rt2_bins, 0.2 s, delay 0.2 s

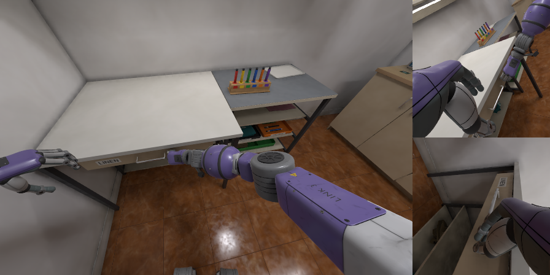R 564 156 720, 72 16 -68, -21 98 1, 3, tips 15 38 125, 21 56 126, 4 56 125, -13 58 122. L 325 401 973, 20 -14 -97, -80 55 -25, 59, tips 15 -10 124, 21 -84 125, 4 -84 125, -12 -84 122. Base. Head 0 49. Camera 155 -1 1332, 66 0 -75, 0 -100 0

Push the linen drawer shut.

0 124 127 128 128 129 128 246 128 128 128 128 128 128 128 128 128 129 128 128 128 128 128 128 128 128 86 128 131 128 128 125 128 128 125 128 128 125 128 128 128 128 128 128
